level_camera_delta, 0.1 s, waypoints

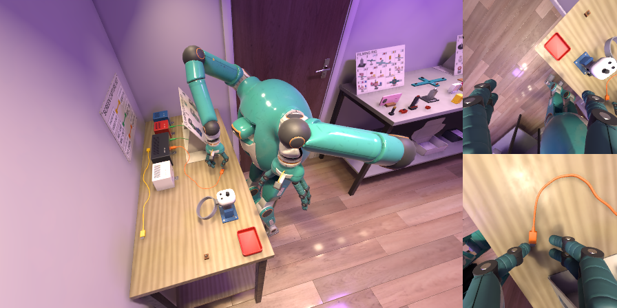R -122 770 732, 1 100 1, -99 0 11, 28, tips 0 -23 145, 12 22 147, -12 22 147. L 125 542 380, 0 100 0, -83 0 56, 126, tips 0 75 145, 12 -74 147, -12 -74 147. Base. Camera 837, -5 69 72, 100 7 0

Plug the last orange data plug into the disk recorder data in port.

R513501502500509500499t500500500i500500500m500499500 L499500500501500499500 B501500500
